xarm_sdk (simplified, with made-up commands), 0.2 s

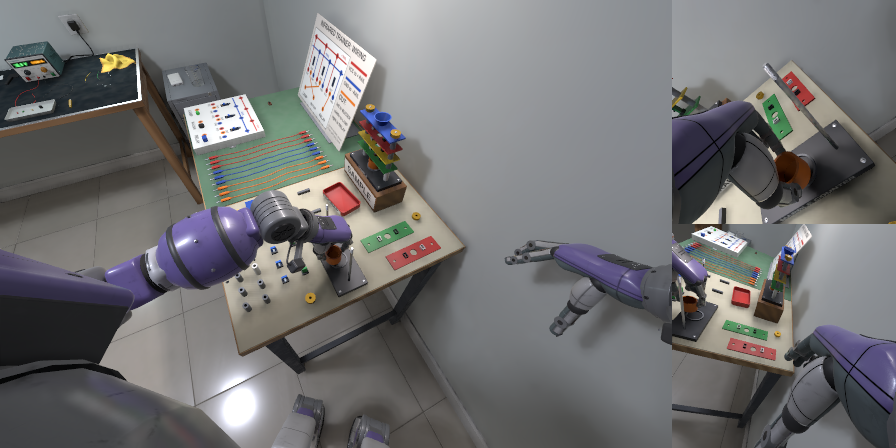R 329 -249 200, -8 15 -99, 91 42 0, 96, tips 15 -12 123, 21 106 124, 4 106 125, -13 107 122. L 383 106 63, 4 4 -100, -66 76 0, 21, tips 15 -21 124, 14 -70 125, 7 -44 64, -10 -41 57. Base. Camera 94 19 605, 56 16 -82, 27 -96 0
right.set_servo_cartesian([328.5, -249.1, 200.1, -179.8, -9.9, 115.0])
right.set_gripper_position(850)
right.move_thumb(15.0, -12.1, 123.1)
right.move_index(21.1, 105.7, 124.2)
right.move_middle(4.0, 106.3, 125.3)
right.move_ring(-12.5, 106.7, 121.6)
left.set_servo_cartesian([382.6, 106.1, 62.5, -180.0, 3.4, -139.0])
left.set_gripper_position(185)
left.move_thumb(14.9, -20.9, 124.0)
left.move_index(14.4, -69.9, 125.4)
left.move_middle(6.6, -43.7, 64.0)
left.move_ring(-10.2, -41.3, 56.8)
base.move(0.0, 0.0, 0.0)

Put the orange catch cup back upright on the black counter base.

right.set_servo_cartesian([328.2, -248.8, 200.3, -179.9, -10.0, 115.0])
right.move_thumb(14.9, -12.0, 123.1)
right.move_index(21.1, 105.6, 124.3)
right.move_ring(-12.6, 106.7, 121.6)
left.set_servo_cartesian([390.4, 96.9, 48.5, -179.8, 3.6, -138.9])
left.set_gripper_position(53)
left.move_thumb(15.9, -35.4, 121.1)
left.move_index(16.4, -55.9, 122.3)
left.move_middle(6.6, -44.6, 63.0)
left.move_ring(-10.2, -43.3, 55.8)
base.move(-0.1, 0.1, 0.0)
